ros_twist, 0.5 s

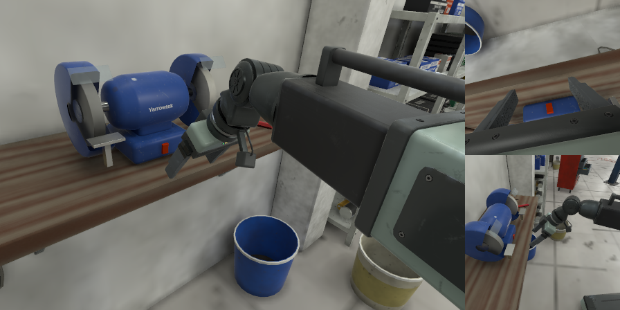R 348 731 980, 10 59 -80, -99 16 -1, 92. Camera -38 356 1297, 72 51 -48, 61 -78 9

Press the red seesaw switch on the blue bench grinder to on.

twist: {linear: {x: 0.000, y: -0.003, z: 0.001}, angular: {x: 0.01, y: -0.01, z: 0.00}}
gripper: {position: 0.110}
